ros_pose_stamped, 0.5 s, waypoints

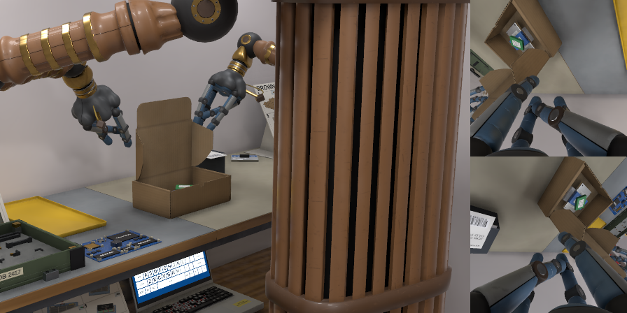R 791 -163 1007, -5 56 -82, -4 82 57, 0, tips 0 27 160, 32 6 190, -1 36 190, -32 3 190. L 695 183 1007, 28 -52 -81, -40 70 -59, 0, tips 0 -26 162, 32 -6 189, -1 -35 190, -32 -4 190. Base. Camera -1118 915 1412, 83 -51 -23, -52 -85 1
right_pose: {position: {x: 0.7907, y: -0.1635, z: 1.0071}, orientation: {x: 0.028, y: -0.955, z: -0.296, w: 0.015}}
right_gripper: {position: 0.0000}
right_thumb: {thumb_x: 0.0000, thumb_y: 0.0274, thumb_z: 0.1605}
right_index: {index_x: 0.0321, index_y: 0.0056, index_z: 0.1897}
right_middle: {middle_x: -0.0013, middle_y: 0.0360, middle_z: 0.1902}
right_ring: {ring_x: -0.0324, ring_y: 0.0033, ring_z: 0.1897}
left_pose: {position: {x: 0.6950, y: 0.1830, z: 1.0066}, orientation: {x: -0.239, y: 0.920, z: -0.300, w: 0.075}}
left_gripper: {position: 0.0000}
left_thumb: {thumb_x: 0.0000, thumb_y: -0.0262, thumb_z: 0.1620}
left_index: {index_x: 0.0317, index_y: -0.0057, index_z: 0.1894}
left_middle: {middle_x: -0.0010, middle_y: -0.0349, middle_z: 0.1901}
left_ring: {ring_x: -0.0323, ring_y: -0.0038, ring_z: 0.1900}
base: {forward: 0.0000, left: 0.0000, turn_left: 0.000}

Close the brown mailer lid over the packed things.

right_pose: {position: {x: 0.7451, y: -0.1301, z: 0.9915}, orientation: {x: 0.039, y: -0.939, z: -0.340, w: 0.014}}
right_thumb: {thumb_x: 0.0000, thumb_y: 0.0281, thumb_z: 0.1598}
right_index: {index_x: 0.0321, index_y: 0.0057, index_z: 0.1897}
right_middle: {middle_x: -0.0013, middle_y: 0.0345, middle_z: 0.1895}
right_ring: {ring_x: -0.0327, ring_y: 0.0029, ring_z: 0.1897}
left_pose: {position: {x: 0.6655, y: 0.1418, z: 0.9916}, orientation: {x: -0.230, y: 0.911, z: -0.331, w: 0.082}}
left_thumb: {thumb_x: 0.0000, thumb_y: -0.0294, thumb_z: 0.1599}
left_index: {index_x: 0.0316, index_y: -0.0058, index_z: 0.1894}
left_middle: {middle_x: -0.0012, middle_y: -0.0326, middle_z: 0.1898}
left_ring: {ring_x: -0.0322, ring_y: -0.0039, ring_z: 0.1900}
base: {forward: 0.0001, left: 0.0000, turn_left: 0.000}
